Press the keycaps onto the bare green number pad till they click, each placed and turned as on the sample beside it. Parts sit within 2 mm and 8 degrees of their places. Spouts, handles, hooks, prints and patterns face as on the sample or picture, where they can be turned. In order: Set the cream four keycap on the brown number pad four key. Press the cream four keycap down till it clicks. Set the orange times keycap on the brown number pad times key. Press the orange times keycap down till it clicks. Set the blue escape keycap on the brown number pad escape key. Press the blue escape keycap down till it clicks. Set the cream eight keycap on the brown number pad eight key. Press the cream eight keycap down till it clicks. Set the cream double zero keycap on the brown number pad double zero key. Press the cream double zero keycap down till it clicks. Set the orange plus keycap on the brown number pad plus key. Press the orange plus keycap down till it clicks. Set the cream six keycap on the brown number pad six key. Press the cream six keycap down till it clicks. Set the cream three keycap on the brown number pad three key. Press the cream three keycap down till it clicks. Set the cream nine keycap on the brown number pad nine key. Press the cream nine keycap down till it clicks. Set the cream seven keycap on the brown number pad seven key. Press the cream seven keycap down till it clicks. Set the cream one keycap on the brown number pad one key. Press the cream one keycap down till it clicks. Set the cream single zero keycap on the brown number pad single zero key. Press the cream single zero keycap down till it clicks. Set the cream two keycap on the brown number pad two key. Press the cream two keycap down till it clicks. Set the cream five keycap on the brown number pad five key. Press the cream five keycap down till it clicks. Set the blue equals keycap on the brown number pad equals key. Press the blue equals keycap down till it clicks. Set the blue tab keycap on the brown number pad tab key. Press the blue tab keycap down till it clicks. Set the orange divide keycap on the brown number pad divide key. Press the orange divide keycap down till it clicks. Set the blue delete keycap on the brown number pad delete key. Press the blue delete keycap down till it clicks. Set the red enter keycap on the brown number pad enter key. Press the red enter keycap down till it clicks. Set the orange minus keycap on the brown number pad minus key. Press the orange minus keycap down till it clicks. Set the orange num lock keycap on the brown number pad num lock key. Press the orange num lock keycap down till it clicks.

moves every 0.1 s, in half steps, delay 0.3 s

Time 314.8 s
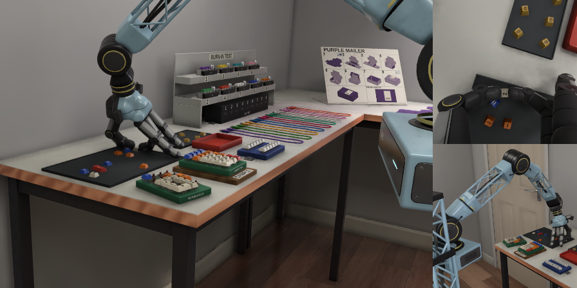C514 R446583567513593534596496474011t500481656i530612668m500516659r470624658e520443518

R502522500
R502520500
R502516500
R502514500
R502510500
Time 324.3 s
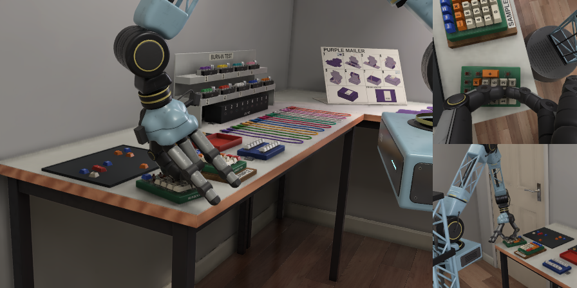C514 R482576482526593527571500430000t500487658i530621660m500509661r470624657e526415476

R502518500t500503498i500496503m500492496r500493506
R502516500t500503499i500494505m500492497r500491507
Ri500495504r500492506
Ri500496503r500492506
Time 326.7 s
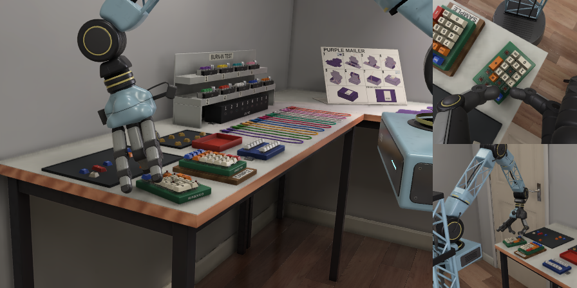C514 R466572489537593497490500400017t500478658i530625657m500519660r470625657e519425487

R475502512500540500500
R475502512500538500500
R475502512500538502500
R475502512500540502500
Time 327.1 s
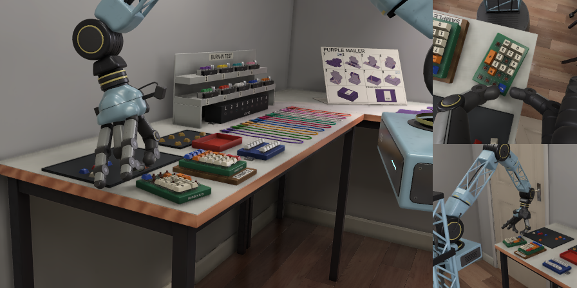C514 R461573491536593488466501406017t500478658i530625657m500519660r470625657e518427490

R475502512500540500500
R475502512500540500500
R475502510500538500500
R475502512500538500500
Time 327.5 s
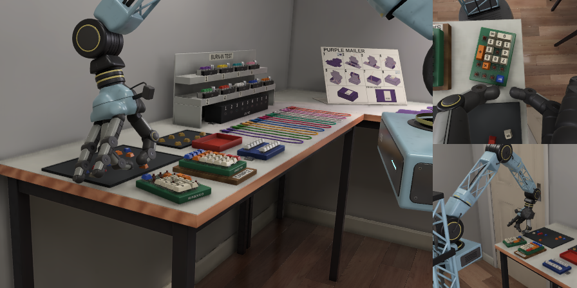C514 R456573493531593478441501419017t500478658i530625657m500519660r470625657e517429492

R475502512500540500500
R475502514500540500500
R475500512500540502500
R473502512500538502500
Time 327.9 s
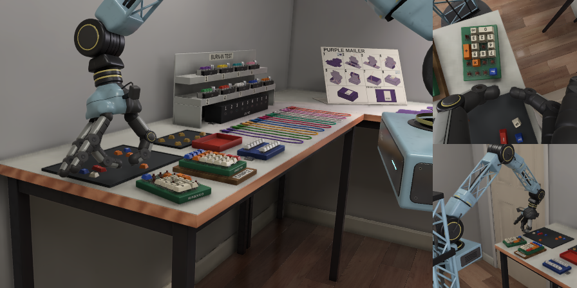C514 R450574495524593471421501439017t500478658i530625657m500519660r470625657e516431495

R473502512500538500500
R475502512500540500500
R475502512500540500500
R477502512500540500500
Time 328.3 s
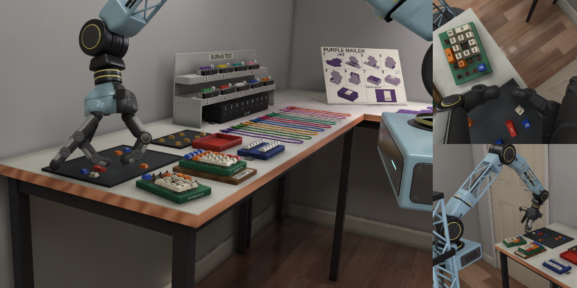C514 R445574498515593465407501464017t500478658i530625657m500519660r470625657e516432497

R475502512502538500500
R475502512502538500500
R475500512500540502500
R477502512500538502500
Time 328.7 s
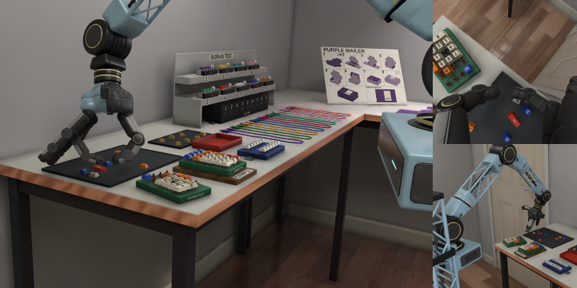C514 R439574500505593463400502491017t500478658i530625657m500519660r470625657e516432497

R479506512500534500500e497500492
R481510507500526500500e493502490
R488516503500518500500
R494516504500510502500
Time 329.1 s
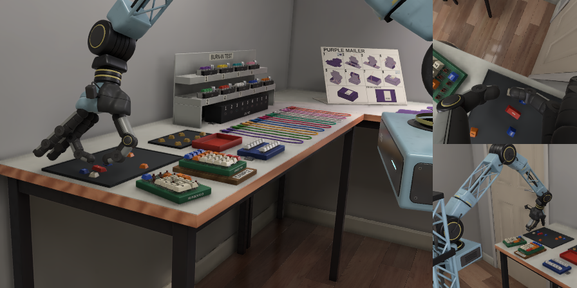C514 R434575503495593463402502519017t500478658i530625657m500519660r470625657e516432497

R498510502
hold
hold
hold
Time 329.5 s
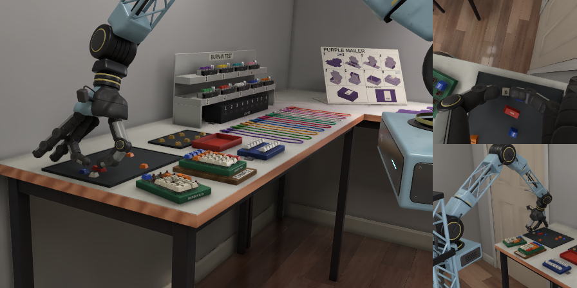C514 R431578504489593464406502533017t500478658i530625657m500519660r470625657e515433497

hold
R500506502502500502500
R498514502502500504500
R498522502
R498526502500500502500
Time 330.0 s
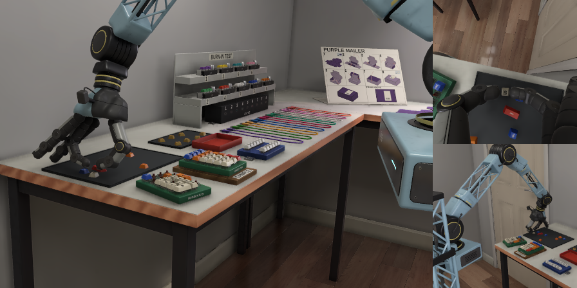C514 R431578504488593465406501533017t500478658i530625657m500519660r470625657e515433497

R498520502
R500516500500500500500
Rr500497503
hold
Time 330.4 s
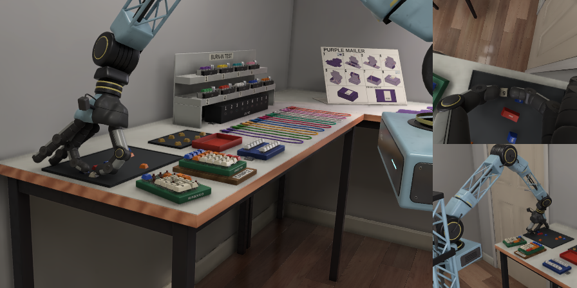C514 R430582505486593466406498533017t500478658i530625657m500519660r470627655e514435498

Rr500495505
Rr500494505
Rt500501500m500498500r500495504
Rt500505500m500495500r500497503
hold
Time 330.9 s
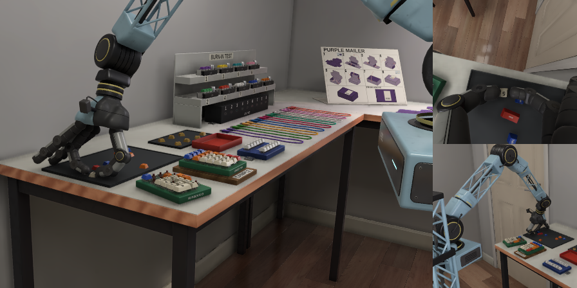C514 R430582505485593467406496533017t500479657i530625657m500519660r470628654e514434498

Rm500495500
Rt500499500m500499499
Rt500500499i500497502m500497498r500494505
Ri500495504r500492507
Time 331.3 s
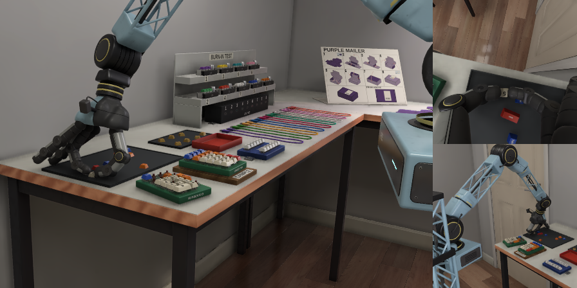C514 R430583505485593467406497533011t500482657i530625657m500516660r470629653e514435498

Rt500501500i500495505m500497499
R502508498i500493506
R502512498i500492506
R502520498i500495504
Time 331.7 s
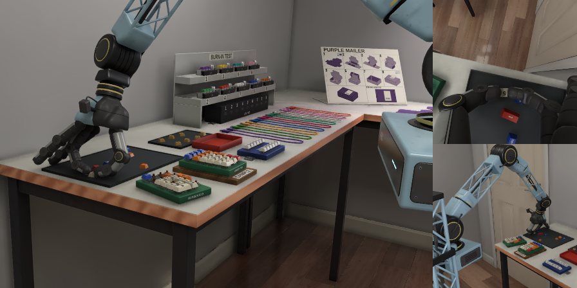C514 R430582505485593467406496533011t500481657i530622659m500515660r470628654e514435498

R502526498
R502532498i500498501
R502532498
hold
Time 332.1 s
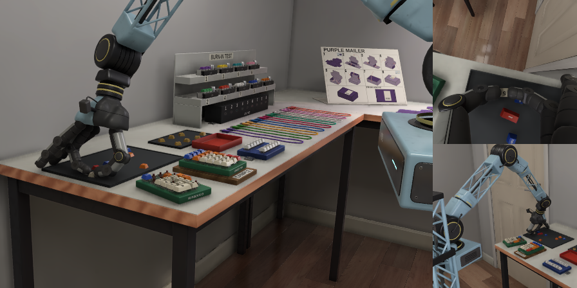C514 R430583505484593467406496533011t500481657i530614666m500515660r470628654e514435498

R502528498
R502524498
R502522498
R502518498
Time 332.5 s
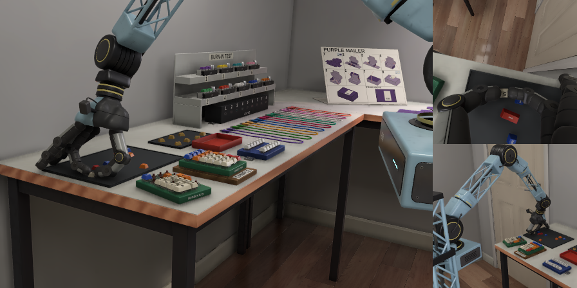C514 R430583505484593467406496533011t500481656i530612667m500516659r470628653e514435498

R502514498
R502512498
R502510498
R502506498
R502504498
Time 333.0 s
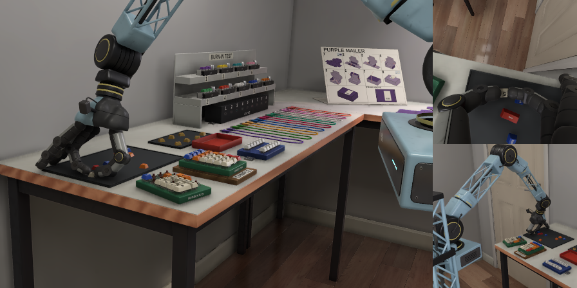C514 R430583505485593467406496533011t500481657i530612667m500515660r470628654e514435498

R502500498
R502496498
R502492498
R502488498
R502484498t500502499i500499501m500497499r500493506
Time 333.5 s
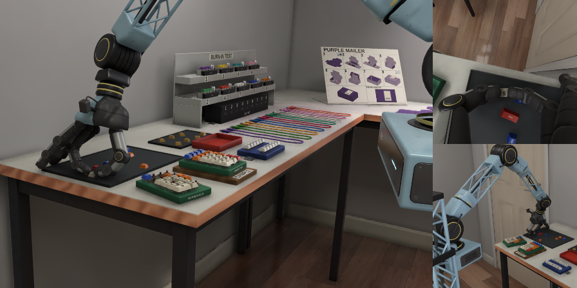C514 R430582505485593467406497533011t500481658i530612667m500515660r470627655e515434498

R500484500r500493506
R500488500r500492506
R500494500r500492506
R500498498
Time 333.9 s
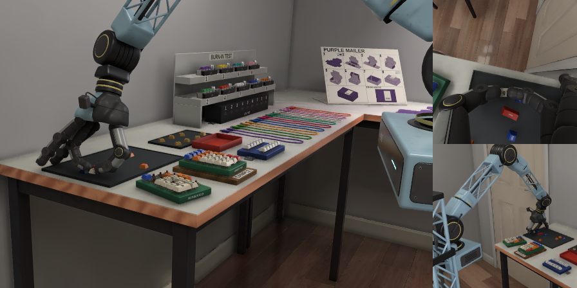C514 R430580505486593466406498533010t500481658i530612667m500515660r470621660e515433498

hold
hold
R510490497500494500500
R519480493500486500500
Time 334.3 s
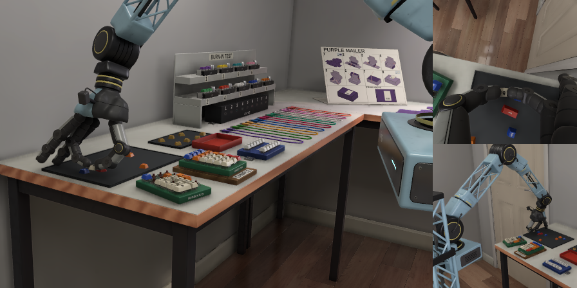C514 R430578505487593465406499533010t500481658i530611668m500515660r470612667e516433497

R535478485500474500500
R547486478500466498500
R552492476500462498500
R556496476498462498500
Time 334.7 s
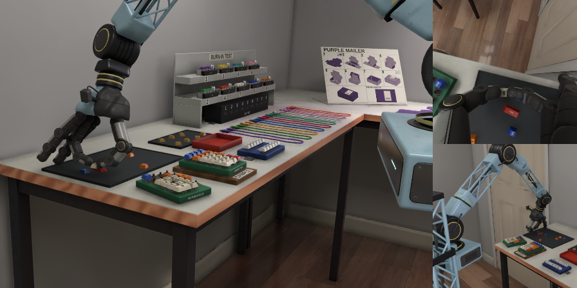C514 R432576504488593465404499529010t500481658i530611668m500515660r470611667e517431497

R554496476498462498500
R555496478500462496500
R554494476500462496500
R554496474500460498500t500503498i500499500r500499501
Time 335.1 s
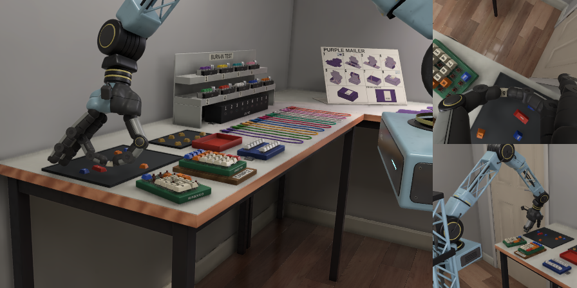C514 R444574498499593463400499501010t500481658i530611668m500515660r470611667e521427497

R554496476500460498500i500499501
R554496476502462498500r500498501
R554496476502462496500r500499500
R554496476500462496500e508484477
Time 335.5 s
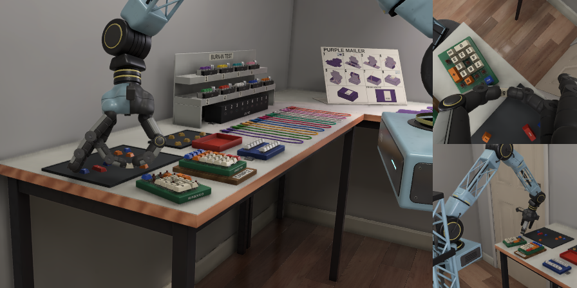C514 R454573494509593464403500477010t500481658i530611668m500515660r470611668e523424496

R554494476500462498500
R552496476500462498500i500501499
R547498478502466498500
R539504483502472498500
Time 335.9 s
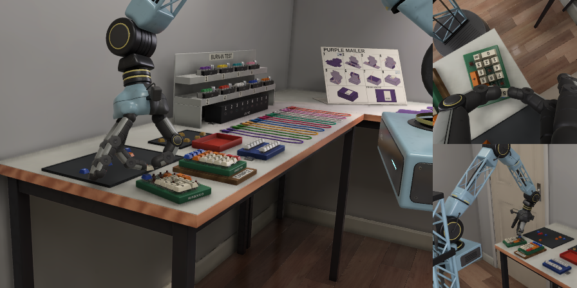C514 R467572489521593469414502448010t500481657i530610668m500515661r470610668e526420491

R527510488500480498500i500499501
R516516495500490498500
R506514500
Ri500501499
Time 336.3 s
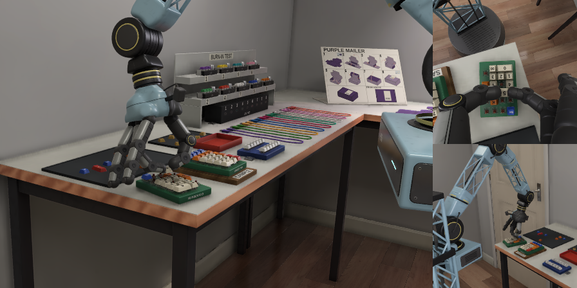C514 R476572485528593475428503430010t500481657i530611668m500515661r470610668e527418488

R500500500500500500500
hold
Ri500499500
hold
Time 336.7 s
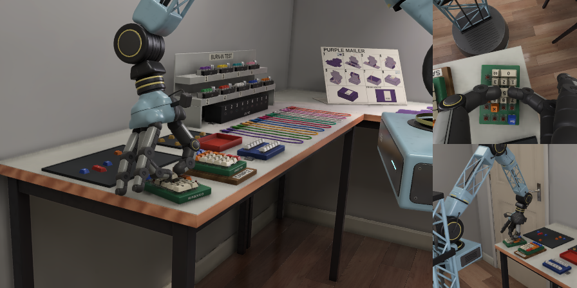C514 R478575484529593476430503428010t500481657i530610669m500515661r470610668e527419489

hold
R502504500492502507500
R504510500487504513500
R506512504
R502510502496502504500
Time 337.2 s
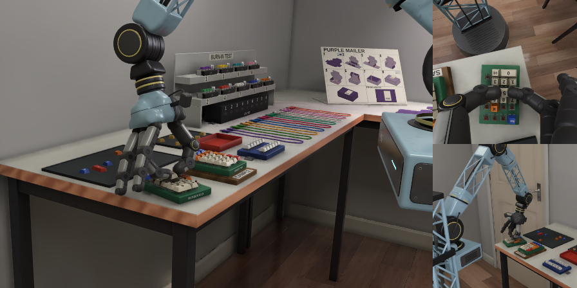C514 R477575484529593476430503428010t500481657i530609668m500515661r470610668e527418490

R498508498
hold
hold
hold
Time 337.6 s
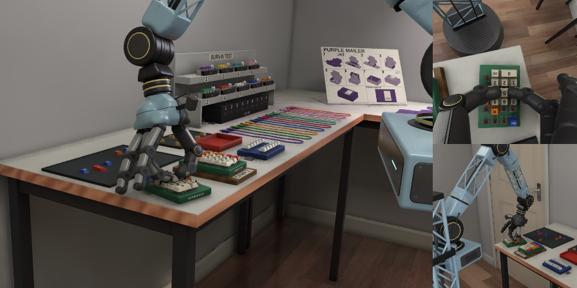C514 R478577484523593470429495430010t500481657i530609668m500515661r470610668e529419493

R502502500
hold
hold
hold
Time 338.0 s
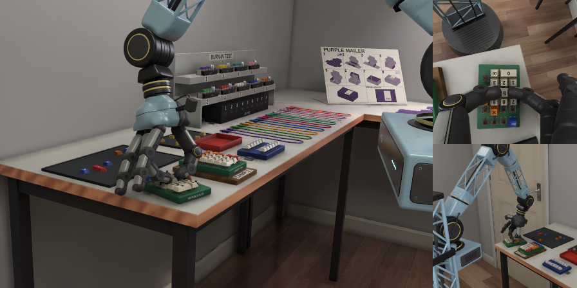C514 R478577484523593470429495430010t500482657i530609668m500515661r470610668e528419494

R504500500
hold
R504502500
hold
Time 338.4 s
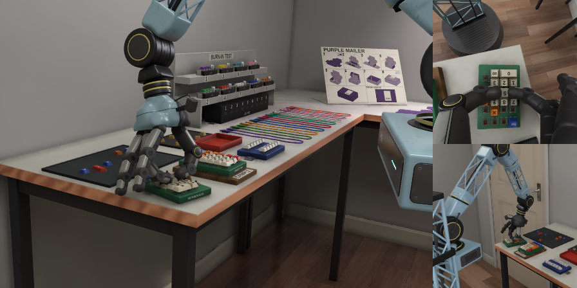C514 R478577484523593470429495430010t500482657i530609668m500516661r470610668e528419494

hold
hold
hold
R500502498
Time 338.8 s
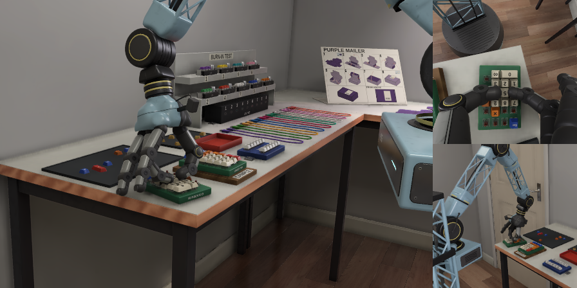C514 R478577484523593470429495430010t500482657i530609668m500516661r470610668e529419494

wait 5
R500498498
R500494498
R500490500
R500488502
R496490504
R494494504
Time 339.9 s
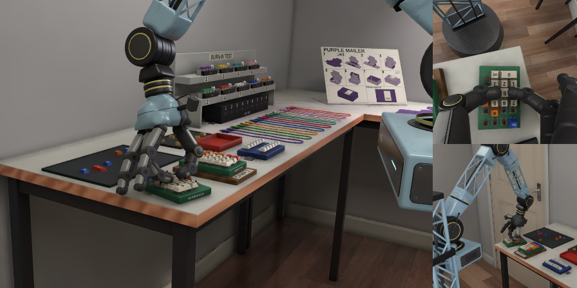C514 R478576484523593470429495430010t500482657i530609668m500516661r470610668e529418493

hold
Rt500501500i500501500m500496498
R500498500
hold
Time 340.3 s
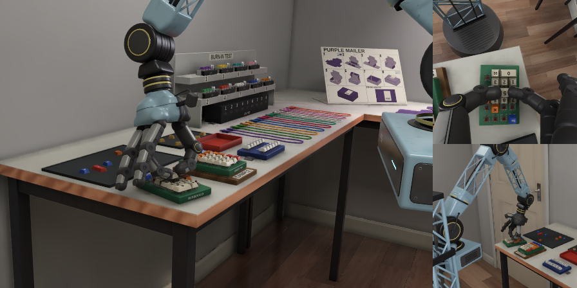C514 R478575485523593470429495430010t500482657i530609668m500516661r470610668e530418493

hold
hold
hold
R502506498
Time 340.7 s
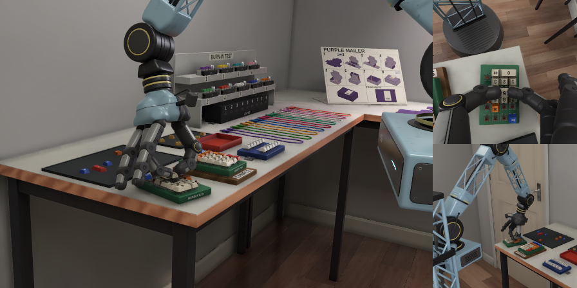C514 R478574485523593470429495430010t500481658i530611668m500515661r470610668e530418493

R502512496
R502514498
R500510500
R502506500
R500504500
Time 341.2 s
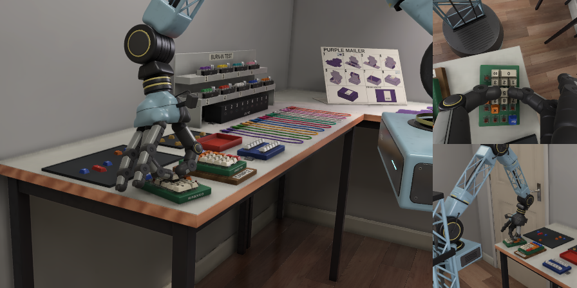C514 R478576484523593470429495430010t500481658i530611668m500515661r470610668e529418493

hold
hold
hold
hold
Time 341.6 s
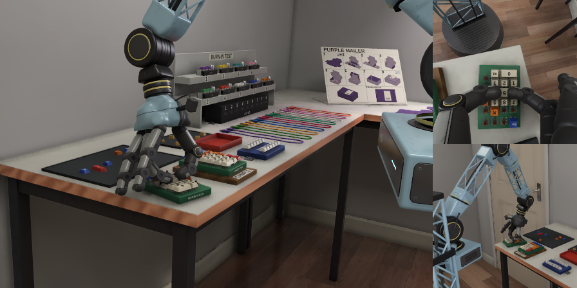C514 R478577484523593470429495430010t500481657i530611668m500515661r470610668e528419494

hold
R500502498
hold
hold
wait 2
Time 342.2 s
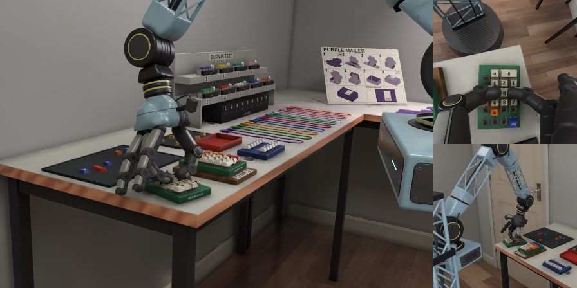C514 R478577484523593470429495430010t500481657i530611668m500515660r470610668e528419494

hold
hold
R502502498
hold
R502502498500500498500
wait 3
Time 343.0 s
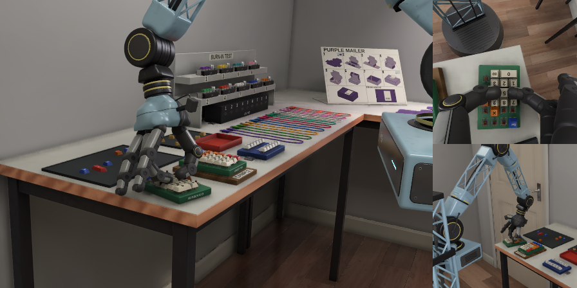C514 R478577484523593470429495430010t500481657i530611668m500515660r470610668e528419493

hold
R500498500
R500494500
R500488500
R500486502
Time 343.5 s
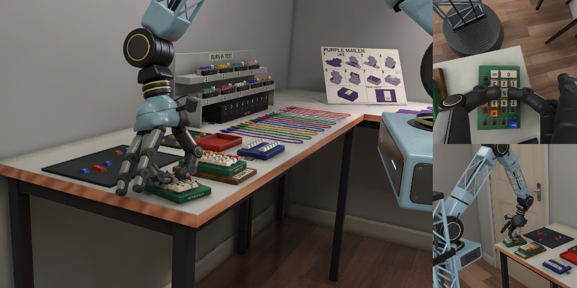C514 R478577484524593470429496430010t500481657i530611668m500515660r470610668e528419493

R498490504
R496494504
R496498502
hold
